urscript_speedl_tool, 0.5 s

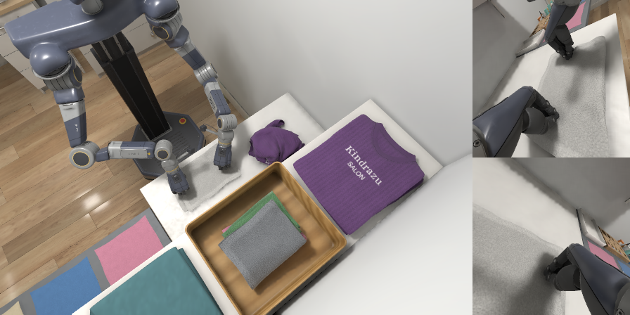R -233 1265 358, 1 100 0, 41 0 -91, 0, tips 14 46 124, 22 51 126, 4 46 125, -12 47 122, -27 49 109. L -79 1267 473, 0 100 0, 21 0 98, 0, tips 14 -46 123, 23 -49 125, 4 -47 125, -12 -46 122, -28 -49 110. Base. Camera 1286, 0 93 37, 100 0 0

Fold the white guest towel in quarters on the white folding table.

speedl(in_tool([-0.016, 0.009, 0.002, 0.00, 0.00, -0.06]), a=5) # right
rq_move(255) # right
set_thumb([0.000, 0.000, 0.000]) # right
set_index([0.000, 0.000, 0.000]) # right
set_middle([0.000, 0.000, 0.000]) # right
set_ring([0.000, 0.000, 0.000]) # right
set_little([0.000, 0.000, 0.000]) # right
speedl(in_tool([0.006, 0.005, -0.001, 0.00, 0.00, -0.06]), a=5) # left
rq_move(255) # left
set_thumb([0.000, 0.000, 0.000]) # left
set_index([0.000, 0.000, 0.000]) # left
set_middle([0.000, 0.000, 0.000]) # left
set_ring([0.000, 0.000, 0.000]) # left
set_little([0.000, 0.000, 0.000]) # left
set_base([0.000, 0.000, 0.000])
